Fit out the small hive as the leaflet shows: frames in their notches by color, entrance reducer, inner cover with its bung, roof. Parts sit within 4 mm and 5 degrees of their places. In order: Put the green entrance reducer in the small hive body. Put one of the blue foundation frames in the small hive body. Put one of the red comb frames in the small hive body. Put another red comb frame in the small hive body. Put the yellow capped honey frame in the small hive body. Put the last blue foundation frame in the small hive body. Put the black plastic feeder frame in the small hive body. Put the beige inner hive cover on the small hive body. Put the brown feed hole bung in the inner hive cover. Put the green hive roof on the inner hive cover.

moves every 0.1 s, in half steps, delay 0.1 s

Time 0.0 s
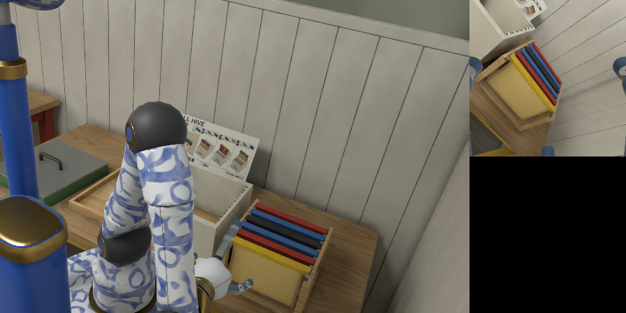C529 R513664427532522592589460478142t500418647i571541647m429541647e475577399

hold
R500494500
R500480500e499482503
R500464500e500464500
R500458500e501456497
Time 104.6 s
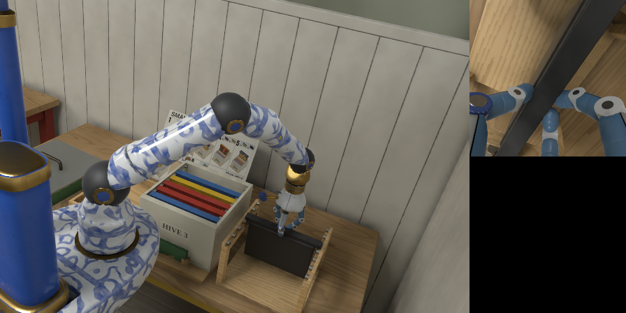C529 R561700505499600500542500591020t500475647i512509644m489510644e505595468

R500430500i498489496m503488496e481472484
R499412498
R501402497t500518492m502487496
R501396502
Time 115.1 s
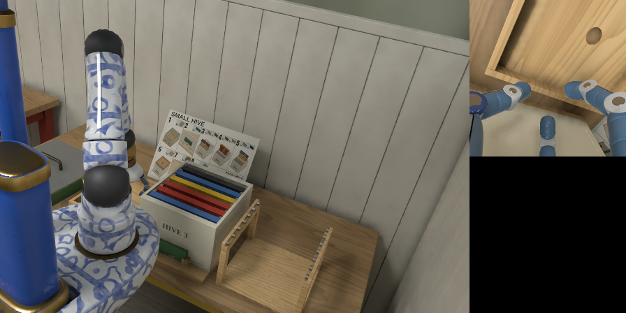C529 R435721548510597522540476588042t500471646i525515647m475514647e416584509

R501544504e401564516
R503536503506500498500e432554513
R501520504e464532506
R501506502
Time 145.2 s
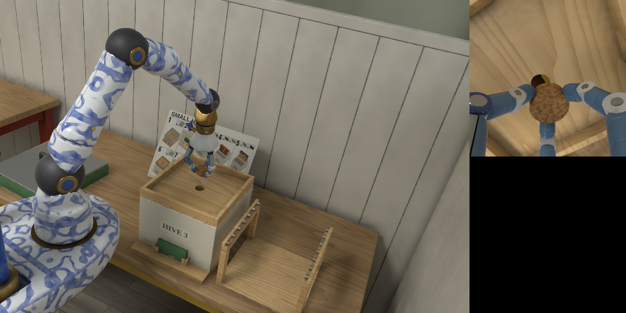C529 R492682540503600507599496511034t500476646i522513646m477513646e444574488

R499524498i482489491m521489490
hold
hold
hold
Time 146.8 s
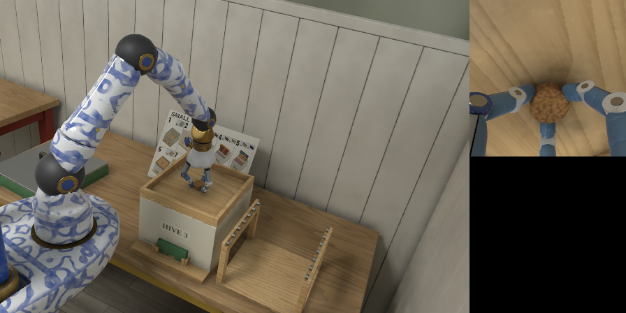C529 R491693538503600507599496510034t500476646i522513646m477513646e447576491

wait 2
Rt500508497i490495496m511494496
Rt500499500i499500500m501500500
Ri501500500m499500500
Rt500498500i501501500m499501500
Rt500498500i501501500m498501500
Rt500497500i502501500m497501500
Rt500489500i507504500m492505500
Rt500487500i507504500m490506500
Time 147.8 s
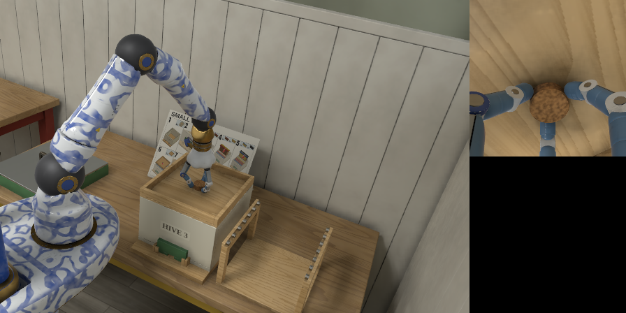C529 R491693538503600507599496510042t500472646i526515646m474515646e447576491

Rt500487501i505503501m490506501
Rt500491501i502501500m492505501
Rt500497501m497502501
R500500500t500503500i495497499m504498500
Rt500510498i488493496m512493497
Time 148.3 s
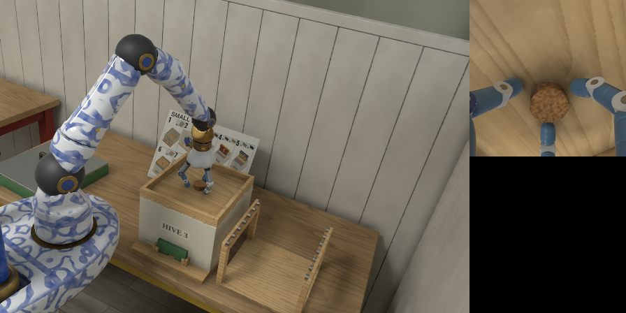C529 R491693538503600507599496510059t500462646i531518646m467519646e447576491

R500498500t500517496i481489493m520488494
Rt500499501i504503501m498501501
Ri510506503
Rt500490503i512508504m490506503
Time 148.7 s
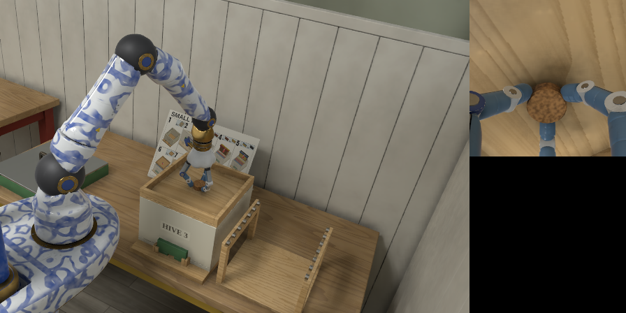C529 R491693538503600507599496510042t500470645i524514645m475515645e447576491

Rt500496500i506503501m495503501
Rt500499500i501501500m499501500
R500490500
R500472500
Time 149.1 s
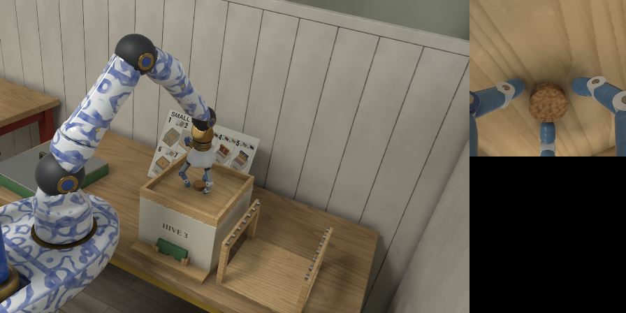C529 R491693538503600507599496510057t500463646i532518647m468519647e446576490

R500446500501498497500t500505500i496497500m504497500
R500424500501494497500
R488418503501490497500i496497500m504497500
R470428510504486494500t500505498i493496498m507496498
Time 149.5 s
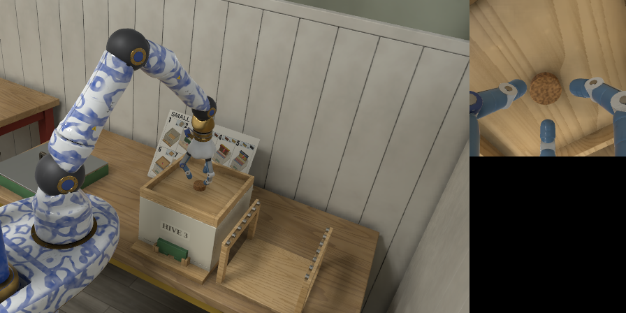C529 R491682538505600508599494512051t500467647i529517647m471517646e442572487

R444454520508484493500t500501500i498500500m501500500
R417488529512482491500
R402510535513482490500i502501501
R398516536513482490500
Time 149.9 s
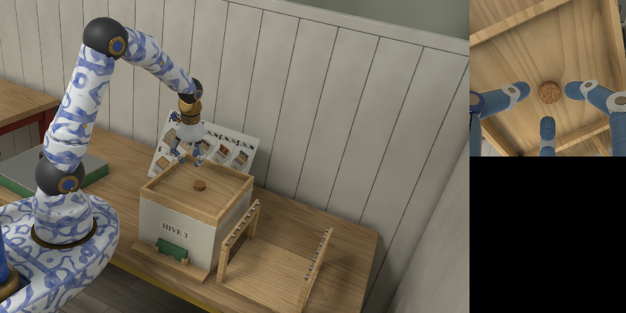C529 R476673543510598516596486525045t500469646i526515646m474515646e428566480

R398518536512482493500
R398520535509482496500
R396522535508482499500
R396522537506482500500
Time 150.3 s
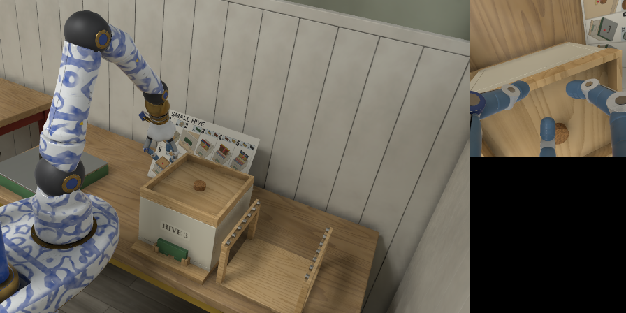C529 R454677551512596526591479536046t500469646i527515647m473516646e421564479

R398522536503482503500
R399524538501482504500
R397526539501482504500
R398524536502480506500
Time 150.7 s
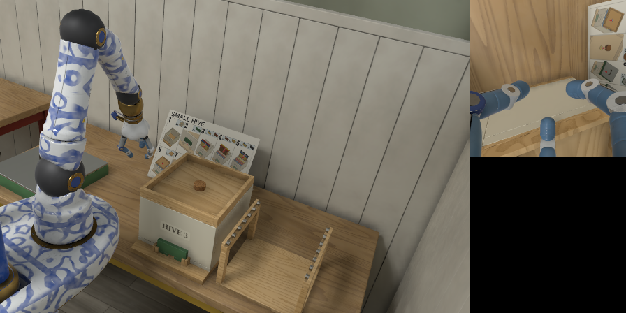C529 R432682560508595529585478548046t500469646i527515647m473516646e418566486

R398524535502480506500
R398524536501482504500
R399524538501482504500e486518546
R398524536501480504500
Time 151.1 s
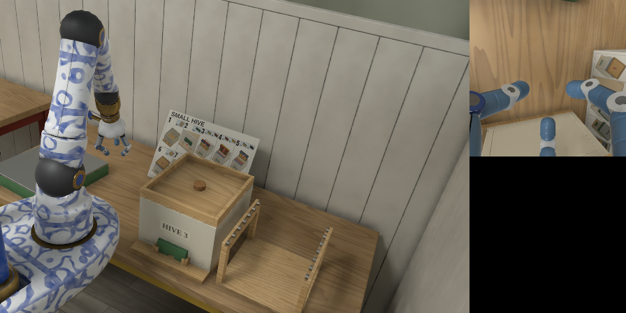C529 R409687568502595530578480559046t500469646i527515647m473516646e415569495

R400524536502480506500
R400524536504482505500
R400524536503482503500
R398524536502482499500
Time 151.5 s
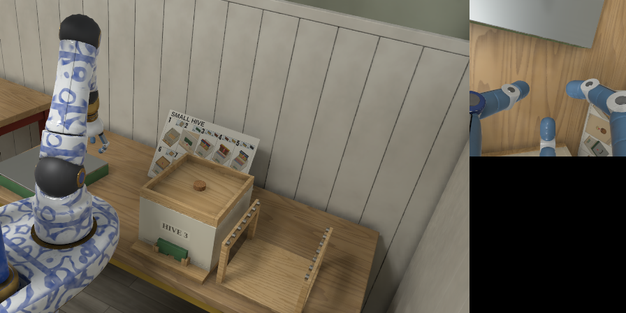C529 R387693576495595531569481569046t500469646i527515647m473516646e407575506

R400526536500484496500
R398526536500486489500
R398528536500488485500
R398530536501488480500e418556537
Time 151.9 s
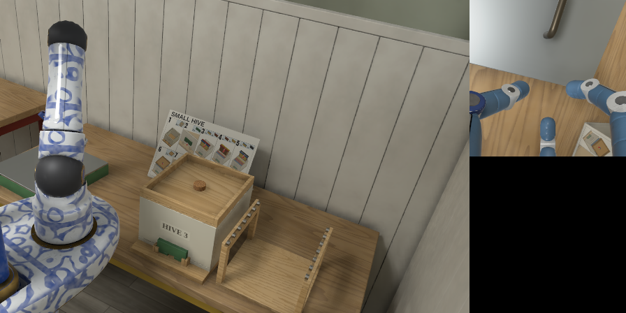C529 R365699584497595530559477577046t500469646i527515647m473516646e392584515

R400528536499490477500
R402528535499490477500
R413526530500492478500
R440518522502494484500
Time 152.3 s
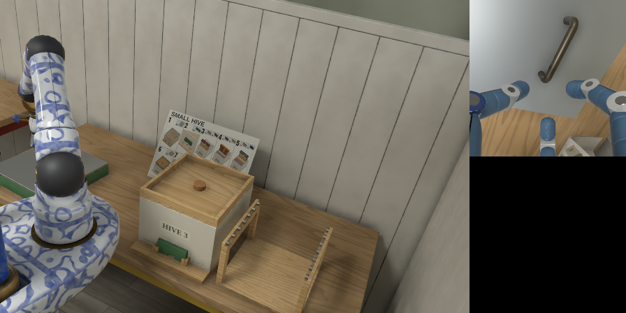C529 R343705591511595529548470582046t500469646i527515647m473516646e375600522

R466510512503496490500
R487502505
hold
hold
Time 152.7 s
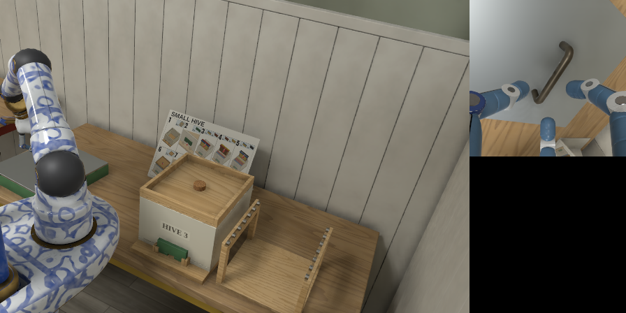C529 R336707594516594530545466583046t500469646i527515647m473516646e370604523

hold
hold
R511512517
R522526532
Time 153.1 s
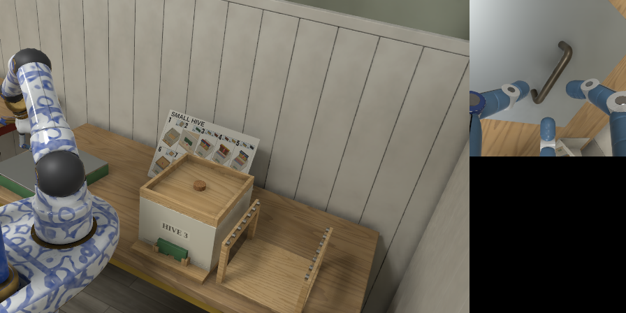C529 R337708595516594530545466583046t500469646i527515647m473516646e371605524

R528538543
R525544542500498500500
R518546529
R510542513
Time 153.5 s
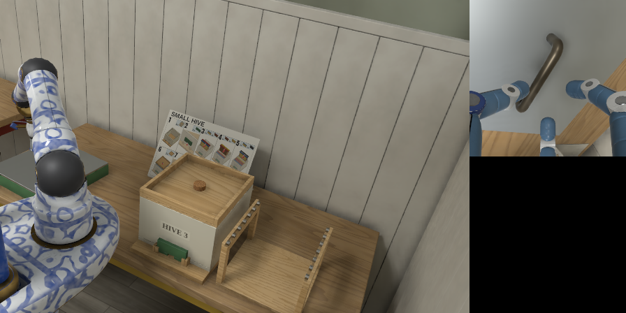C529 R342716603516594530544466583046t500469646i527515647m473516646e372612529

R503536503
R500532500t500502500i498499500m502499500
R500530500t500505500i496498500m504498500
R500526500i496498500
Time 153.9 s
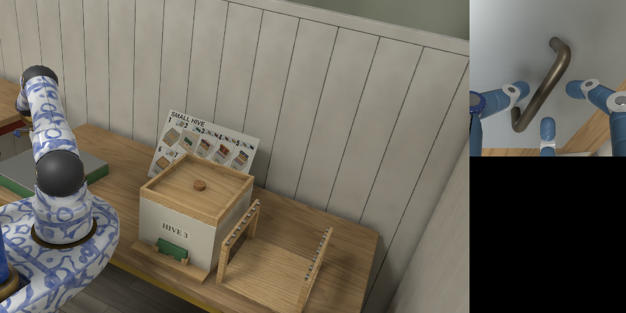C529 R343725604516594530544466583042t500471646i525514647m475515646e371619531

R499514498t500505500i496498500m504498500
Rt500505500i496498500m504497500
Rt500505500i496498500
Rt500505500i496498500m504497500
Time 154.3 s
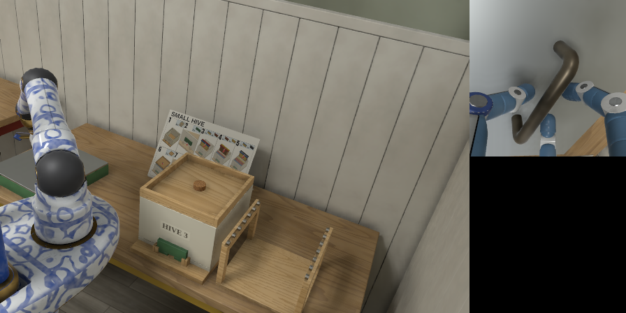C529 R343727604516594530544466583032t500477646i521512647m479513646e370620531

Rt500505500i496498500m504498500
Rt500505500i496498500m504498500
R502498499t500505500i496497500m504498500
Rt500505500i496497500m504498500
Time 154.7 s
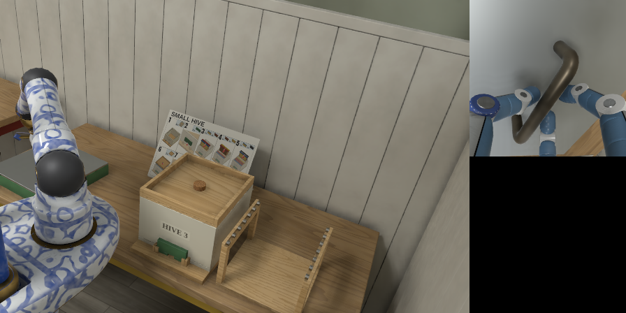C529 R343726604516594530544466583020t500484646i516510647m483510646e370620531

Rt500505500i496497500m504498500
R500498500t500499500i495498500m504498500
Ri495498500m504497500
Rt500499499i495498500m504497500
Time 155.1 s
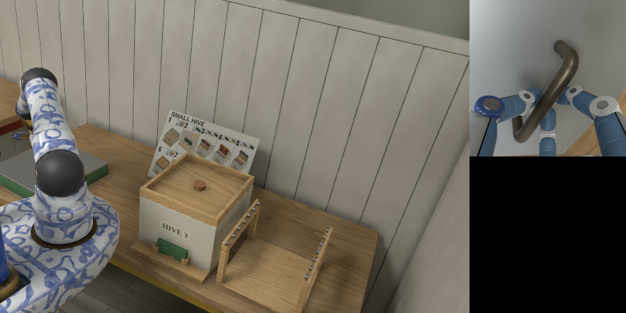C529 R343726604516594530544466583013t500484647i511507647m488507647e370620531

Ri495497500m504497500
Ri495497500m505498500
Ri495497500m505498500
Rm505497500
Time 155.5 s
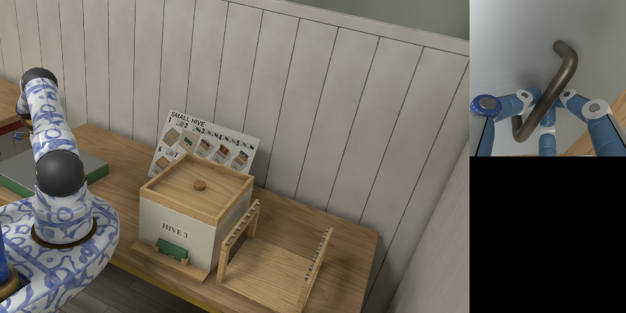C529 R343726604516594530544466583006t500484647i507504647m492505647e370620531

Rt500505498i493496495m507496496
Rt500516492i480489484m519489485
R500496500t500525485i470483472m529484473
R500488500t500526483i468483469m531483470
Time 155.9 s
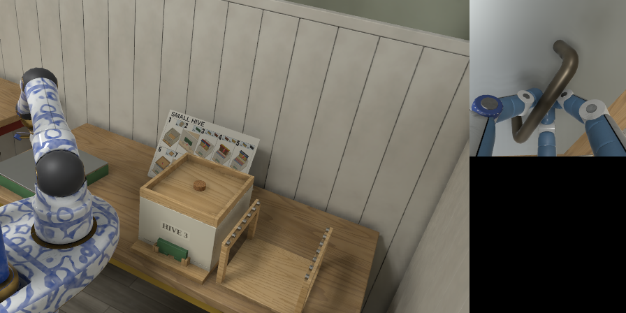C529 R343727604516594530544466583000t500487645i505501645m495501645e370620531

R500476500i468484471m530485472
R500462500t500523485i469485472
R499450498
R499434498
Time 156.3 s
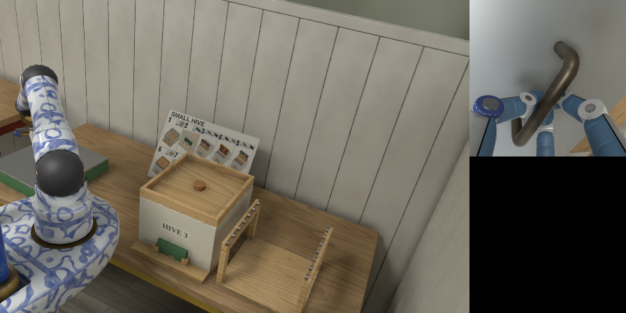C529 R343720604516594530544466583000t500489644i504500645m495500644e371616530

R501428497
R502444499
R500464500
hold
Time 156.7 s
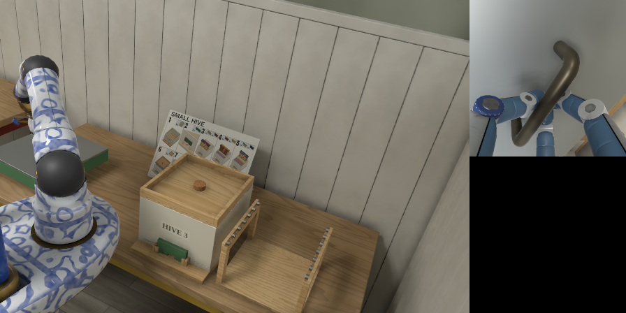C529 R343710604516594530544466583000t500489644i504500645m495500644e373610528

R499490498
R501494497
hold
hold
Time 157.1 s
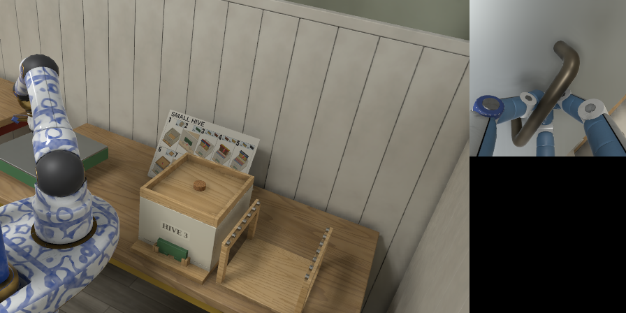C529 R343709604516594530544466583000t500489644i504500645m495500644e373609528

R500488500
R499478498
R501462497
R505448496
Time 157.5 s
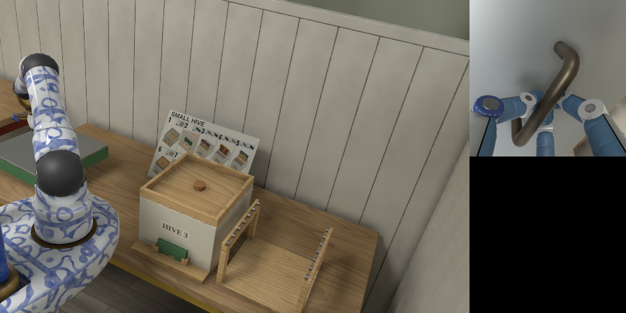C529 R343705604516594530544466583000t500489644i504500645m495500644e374607527

R513440495e524464490
R522438491
R539442484
R549450476500498500500
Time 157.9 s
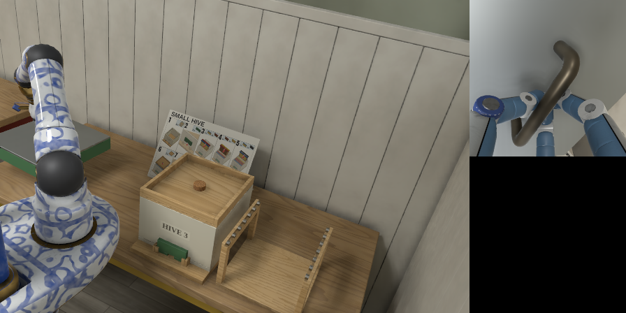C529 R348693602516594530544466583000t500489644i504500645m495500644e380598524

R565456470
R578460464
R587460463
R587460463
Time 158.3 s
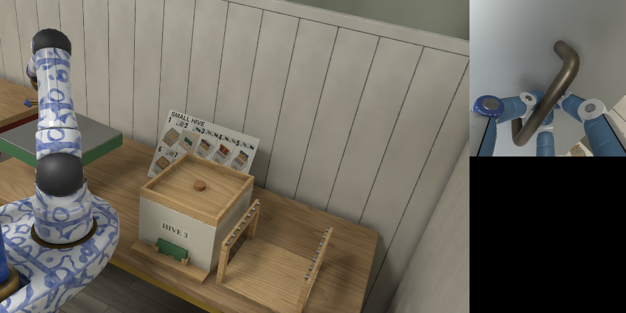C529 R364685595515594531543465583000t500489644i504499645m495500644e389585515

R588458462
R588458461497498499500
R588460461
R588460462
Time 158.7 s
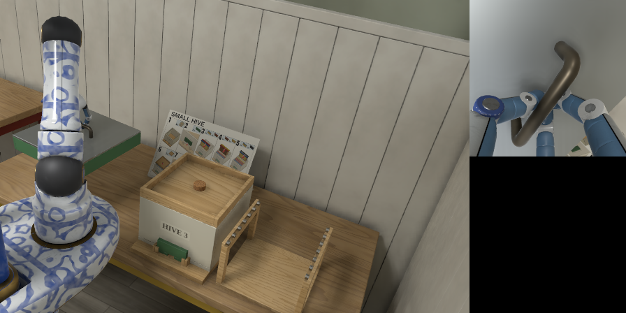C529 R383677587515594531542466584000t500489644i504499645m495500644e400574505

R590458462
R588458462
R588458462500500500500
R588460462
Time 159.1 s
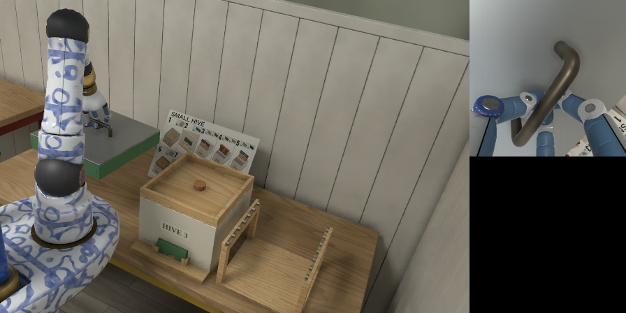C529 R403669578515594531542466584000t500489644i504499645m495499644e408567492

R588460462499498498500
R588460462
R588460462
R588460462
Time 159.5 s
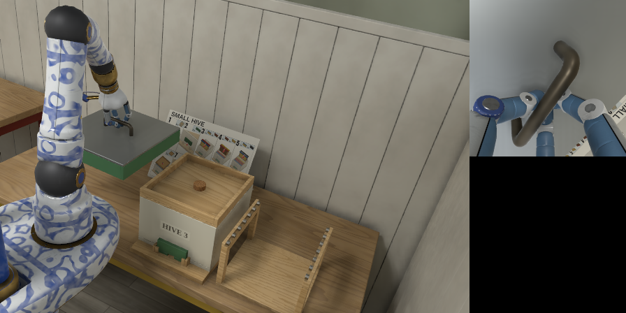C529 R422662570515594531541466584000t500489644i504499645m495500644e412563480

R588458462
R588460461
R588460461497500499500
R588460462
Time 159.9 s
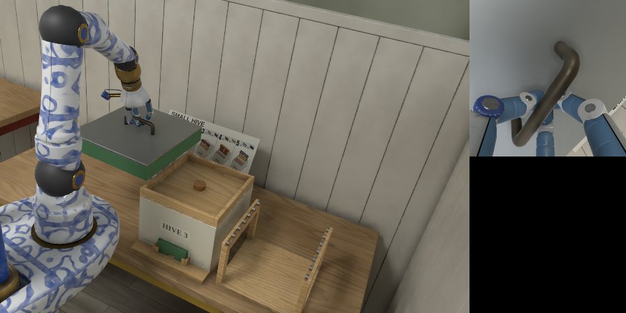C529 R441654562514594531541466585000t500489644i504499645m495500644e413562471

R590460462499498498500
R590460462
R588460461
R586460461
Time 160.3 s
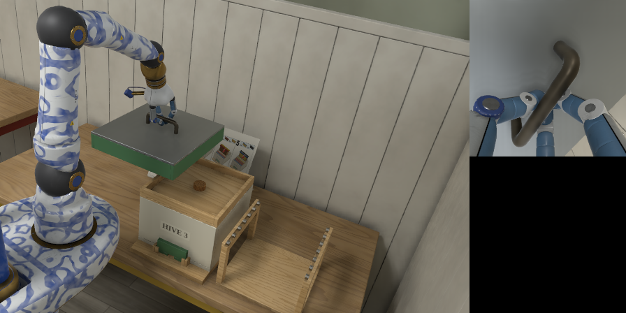C529 R460646554514594531540466585000t500489644i504499645m495500644e414562467

R589462460
R588466461
R580476464499500498500
R572488469
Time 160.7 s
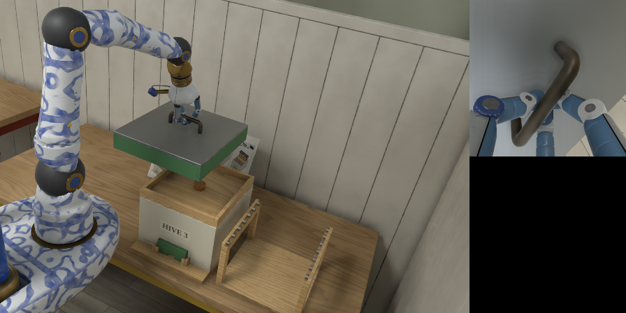C529 R479639546514594531540466585000t500489644i504499645m495499644e417562469

R561504474
R548520479
R536536481499498498500
R528550484
